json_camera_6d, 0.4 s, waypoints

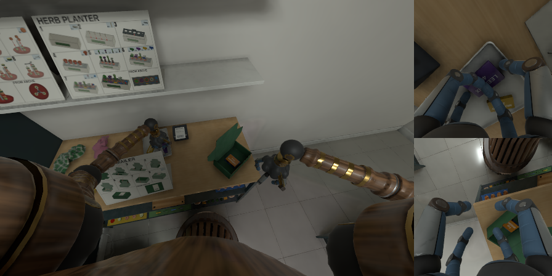R 332 208 774, 0 57 82, -64 -63 43, 80, tips 0 -50 179, 50 0 179, 0 50 179, -50 0 179. L -350 77 1096, 0 57 82, 31 78 -54, 104, tips 0 62 179, 8 0 164, 0 -62 179, -7 0 163. Base. Head 5 55. Camera 966, 0 -57 -82
{"right": {"position": [0.332, 0.208, 0.774], "rotation": [-0.765, 0.528, -0.368, -0.644, -0.630, 0.434], "gripper": 0.080, "thumb": [0.000, -0.050, 0.179], "index": [0.050, 0.000, 0.179], "middle": [0.000, 0.050, 0.179], "ring": [-0.050, 0.000, 0.179]}, "left": {"position": [-0.350, 0.077, 1.096], "rotation": [0.952, -0.252, 0.173, 0.306, 0.783, -0.541], "gripper": 0.104, "thumb": [0.000, 0.062, 0.179], "index": [0.008, 0.000, 0.164], "middle": [0.000, -0.062, 0.179], "ring": [-0.007, 0.000, 0.163]}, "base": [0.000, 0.000, 0.000], "head": [0.086, 0.959]}

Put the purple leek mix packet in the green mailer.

{"right": {"position": [0.332, 0.208, 0.774], "rotation": [-0.765, 0.528, -0.369, -0.644, -0.630, 0.434], "gripper": 0.079, "thumb": [0.000, -0.050, 0.178], "index": [0.050, 0.000, 0.179], "middle": [0.000, 0.050, 0.179], "ring": [-0.050, 0.000, 0.179]}, "left": {"position": [-0.350, 0.077, 1.096], "rotation": [0.952, -0.252, 0.173, 0.306, 0.783, -0.541], "gripper": 0.091, "thumb": [0.000, 0.053, 0.180], "index": [0.003, 0.000, 0.160], "middle": [0.000, -0.056, 0.180], "ring": [-0.002, 0.000, 0.160]}, "base": [0.000, 0.000, 0.000], "head": [0.085, 0.959]}
